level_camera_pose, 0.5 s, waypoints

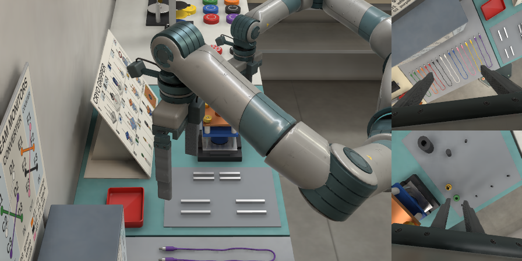R 155 1117 1730, 0 100 0, 67 0 74, 34. L -24 767 955, 0 100 0, 34 0 94, 128. Base. Camera 1979, 1 58 82, 100 -1 0
R539779682500600500567500574034 L494692489500600500534500594128 B500500500

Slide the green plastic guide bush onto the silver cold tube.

R538792682500600500567500574034
